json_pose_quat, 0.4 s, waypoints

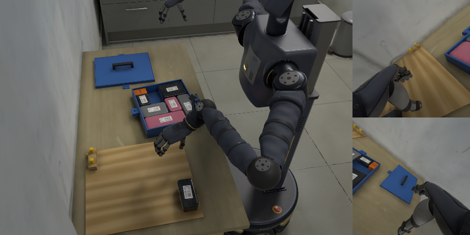R 344 -491 263, 0 0 -100, 100 0 0, 96, tips 15 -12 123, 21 106 124, 4 106 125, -13 107 122, -28 104 102. L 472 185 94, 10 0 -100, -99 -3 -10, 68, tips 15 -5 125, 21 -88 125, 4 -89 125, -13 -89 122, -28 -91 108. Base. Camera 595 1012 1040, -13 -72 -69, -98 17 0
{"right": {"position": [0.344, -0.491, 0.263], "rotation": [0.001, -0.707, -0.707, 0.000], "gripper": 0.096, "thumb": [0.015, -0.012, 0.123], "index": [0.021, 0.106, 0.124], "middle": [0.004, 0.106, 0.125], "ring": [-0.013, 0.107, 0.122], "little": [-0.028, 0.104, 0.102]}, "left": {"position": [0.472, 0.185, 0.094], "rotation": [0.036, -0.716, 0.696, -0.034], "gripper": 0.068, "thumb": [0.015, -0.005, 0.125], "index": [0.021, -0.088, 0.125], "middle": [0.004, -0.089, 0.125], "ring": [-0.013, -0.089, 0.122], "little": [-0.028, -0.091, 0.108]}, "base": [0.000, 0.000, 0.000]}

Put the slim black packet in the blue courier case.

{"right": {"rotation": [0.000, -0.707, -0.707, 0.000]}, "left": {"position": [0.442, 0.342, 0.087], "rotation": [0.005, -0.707, 0.707, -0.004], "gripper": 0.069, "index": [0.021, -0.089, 0.125], "little": [-0.027, -0.091, 0.109]}}
